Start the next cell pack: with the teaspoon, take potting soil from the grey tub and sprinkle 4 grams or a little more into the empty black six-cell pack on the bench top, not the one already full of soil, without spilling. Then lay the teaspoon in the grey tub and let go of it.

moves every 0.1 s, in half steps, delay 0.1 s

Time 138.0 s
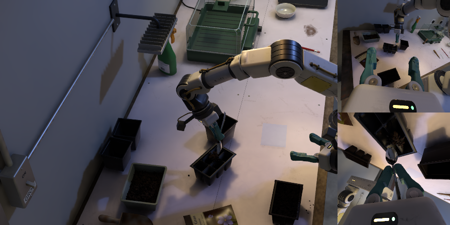C543 R523818561545587478461541583004e567736552 L570764497430529566569503572072e671708481

hold
hold
hold
hold
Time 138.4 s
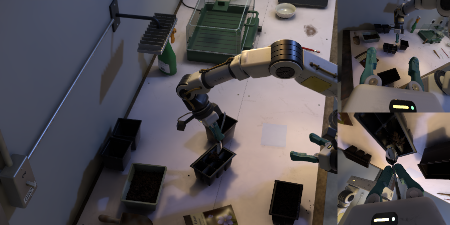C543 R523818561545587478461541583004e567736552 L570764497430529566569503572072e671708481

hold
hold
hold
hold
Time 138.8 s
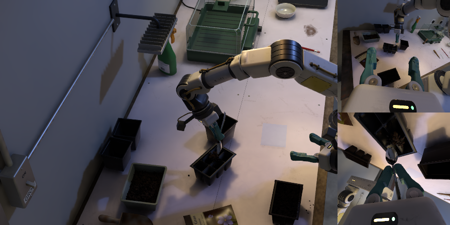C543 R523818561545587478461541583004e567736552 L570764497430529566569503572072e671708481

hold
hold
hold
hold
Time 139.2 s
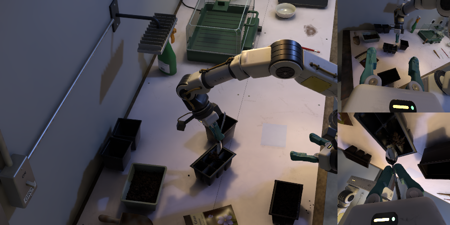C543 R523818561545587478461541583004e567736552 L570764497430529566569503572072e671708481

hold
hold
hold
hold
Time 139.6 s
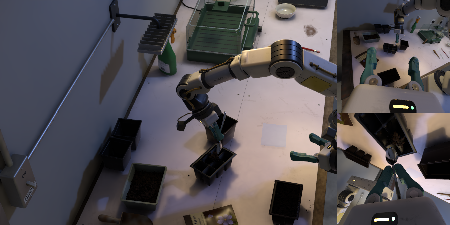C543 R523818561545587478461541583004e567736552 L570764497430529566569503572072e671708481

hold
hold
hold
hold
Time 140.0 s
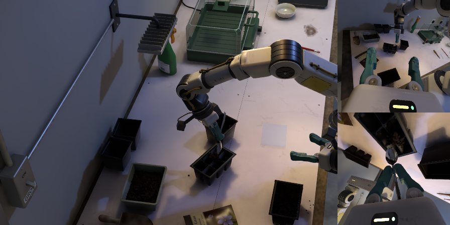C543 R523818561545587478461541583004e567736552 L570764497430529566569503572072e671708481

hold
hold
hold
hold
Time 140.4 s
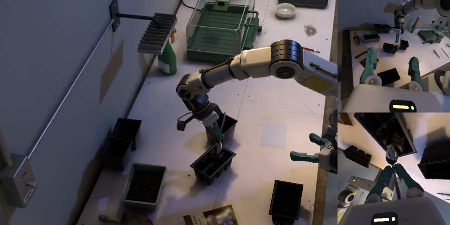C543 R523818561545587478461541583004e567736552 L570764497430529566569503572072e671708481

hold
hold
hold
hold
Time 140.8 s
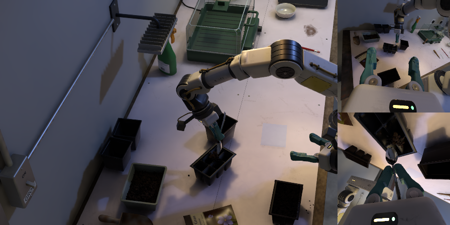C543 R523818561545587478461541583004e567736552 L570764497430529566569503572072e671708481

hold
hold
hold
hold
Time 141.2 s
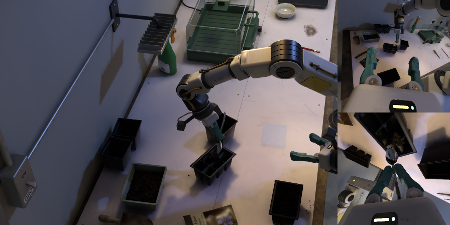C543 R523818561545587478461541583004e567736552 L570764497430529566569503572072e671708481

R502490499499500506500
R496484498499498511500e511486491
R482480494498496520500e515484483
R464482488498492530500e511490476
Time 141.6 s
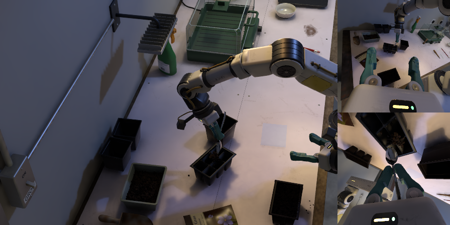C543 R522817560541589478459539582004e568734550 L570764497430529566569503572072e671708481

R443488479500488536500e506498469
R427494476503486539500e498510466
R416500472506484539500
R413504472506482539500
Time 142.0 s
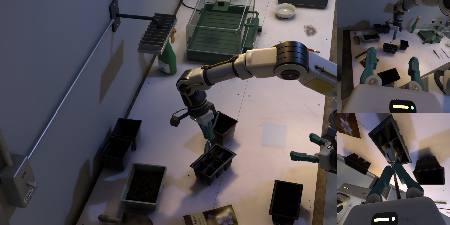C543 R511815557522596481445529578004e569735545 L570764497430529566569503572072e671708481

R413504472504482540500
R413506475504482540500
R413508475504484540500
R413512475504484540500
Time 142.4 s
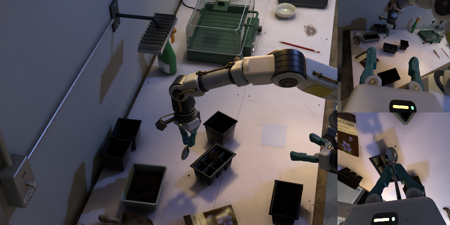C543 R494816552500599485431511572004e566739543 L570764497430529566569503572072e671709481

R413524475504484540500
R413538475506484539500
R426552478505486532500
R440560479506490523500
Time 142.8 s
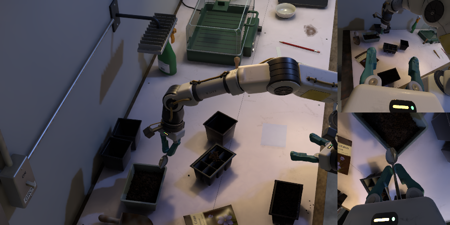C543 R477822547478597486424492564004e562747542 L570764497430529566569503572072e671709481

R459560481507494512500
R473554483
R482542484
R483534483498500504500
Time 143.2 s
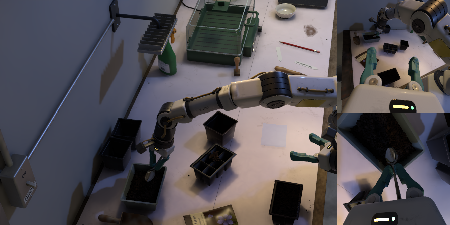C543 R469833543472595489422484560004e558758542 L570764497430529566569503572072e671709481

R482524481493500508500
R481516479490500510500
R480506478487500513500
R482500478484500513500
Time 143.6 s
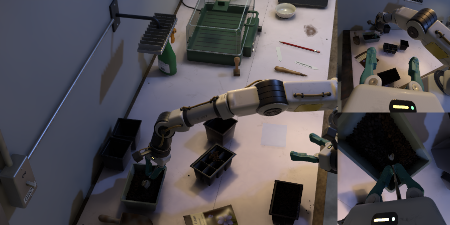C543 R466838539468594485423484561004e556763543 L570764497430529566569503572072e671709481

R489492486477502516500
R495488494471504518500
R503484500468504521500
R505480503465504520500
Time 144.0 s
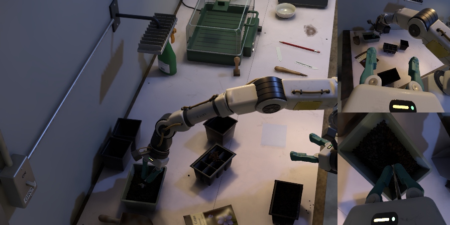C543 R463837537457585470426486565004e557758547 L570764497430529566569503572072e671709481

R508478504462502520500
R508476507462500520500e507478579
R508476507462500520500
R508476507462500520500
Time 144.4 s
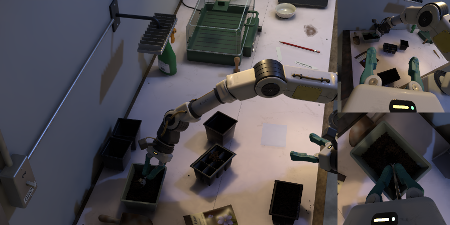C543 R464833538447570452428493569004e558753561 L570764497430529566569503572072e671708481

R508476504462500520500
R507476502465500520500
R507482502473500517500
R506488501480500511500
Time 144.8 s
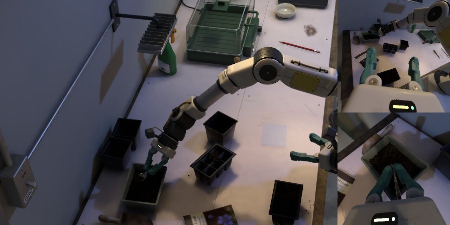C543 R465829539440552440429499570004e559755572 L570764497430529566569503572072e671708481

R504492499
hold
hold
hold
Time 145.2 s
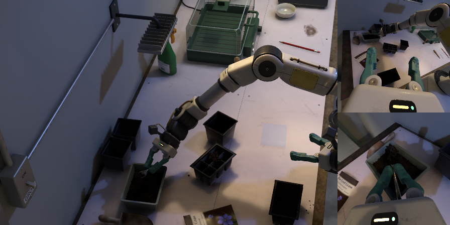C543 R465829539438547437429501570004e559756573 L570764497430529566569503572072e671708481

hold
hold
hold
hold
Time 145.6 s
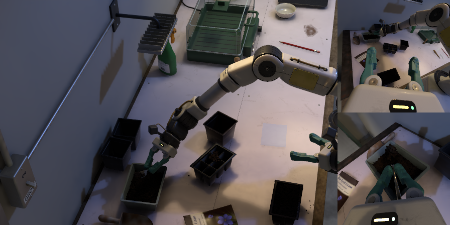C543 R465829539439547437429501570004e559756573 L570764497430529566569503572072e671708481

R503496500
hold
hold
hold
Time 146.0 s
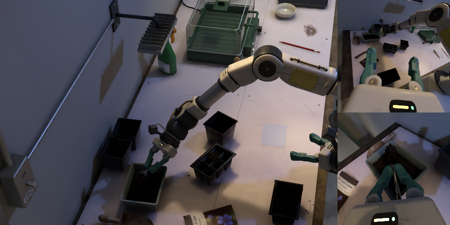C543 R465829539439547437429501570004e559756573 L570764497430529566569503572072e671708481

hold
R502498499
hold
hold
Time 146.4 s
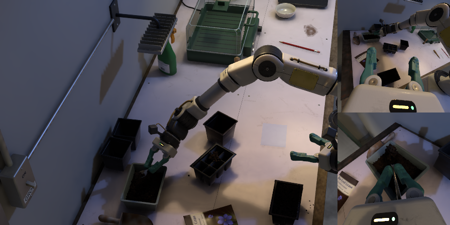C543 R465829539439547437429501570004e559756573 L570764497430529566569503572072e671708481

hold
hold
hold
hold
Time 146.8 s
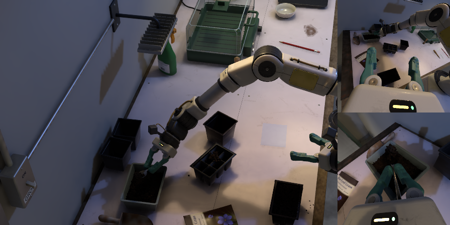C543 R465829539439547437429501570004e559756573 L570764497430529566569503572072e671708481

hold
hold
hold
hold
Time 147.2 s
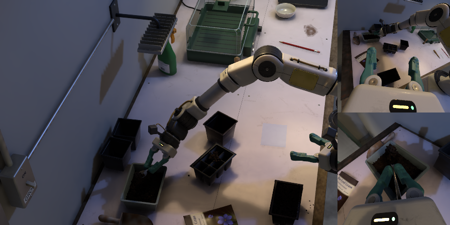C543 R465829539439547437429501570004e559756573 L570764497430529566569503572072e671708481

hold
hold
hold
hold
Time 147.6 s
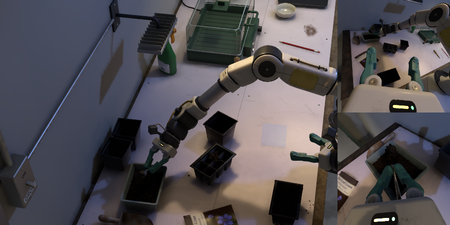C543 R465829539439547437429501570004e559756573 L570764497430529566569503572072e671708481

hold
hold
hold
hold
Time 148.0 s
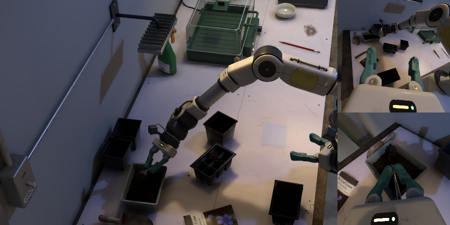C543 R465829539439547437429501570004e559756573 L570764497430529566569503572072e671708481

hold
hold
hold
hold
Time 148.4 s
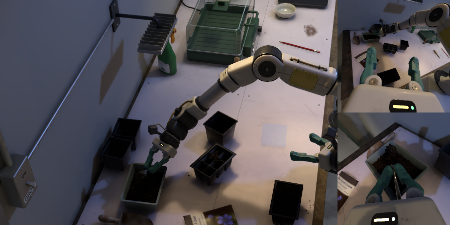C543 R465829539439547437429501570004e559756573 L570764497430529566569503572072e671708481

hold
hold
hold
hold
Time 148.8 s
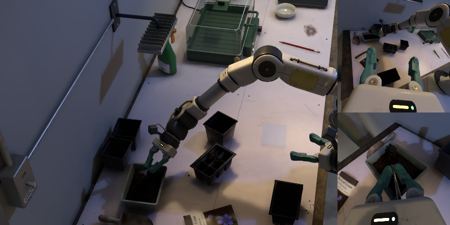C543 R465829539439547437429501570004e559756573 L570764497430529566569503572072e671708481

hold
hold
hold
hold
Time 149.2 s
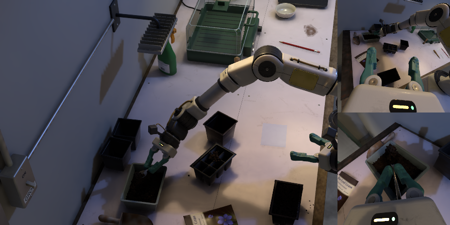C543 R465829539439547437429501570004e559756573 L570764497430529566569503572072e671708481

hold
hold
hold
hold
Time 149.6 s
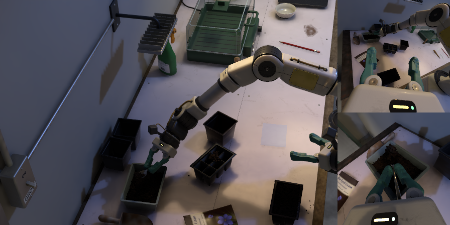C543 R465829539439547437429501570004e559756573 L570764497430529566569503572072e671708481

hold
hold
hold
hold
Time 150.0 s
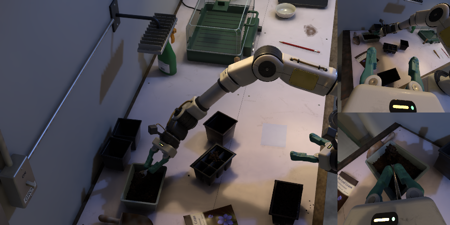C543 R465829539439547437429501570004e559756573 L570764497430529566569503572072e671708481

hold
hold
hold
hold
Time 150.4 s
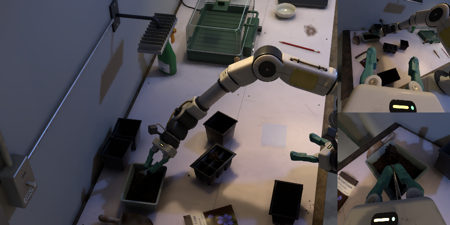C543 R465829539439547437429501570004e559756573 L570764497430529566569503572072e671708481

hold
hold
hold
hold
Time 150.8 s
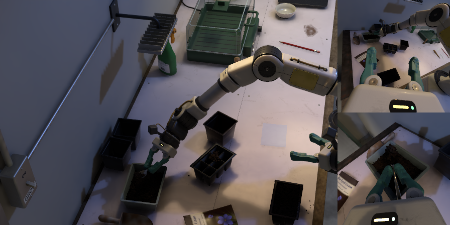C543 R465829539439547437429501570004e559756573 L570764497430529566569503572072e671708481

hold
hold
hold
hold
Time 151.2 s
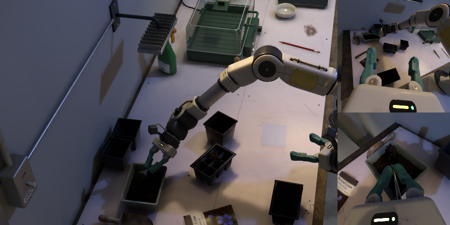C543 R465829539439547437429501570004e559756573 L570764497430529566569503572072e671708481

hold
hold
hold
hold
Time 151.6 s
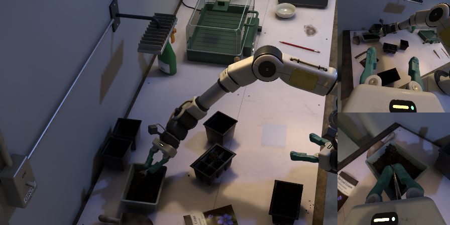C543 R465829539439547437429501570004e559756573 L570764497430529566569503572072e671708481

hold
hold
hold
hold
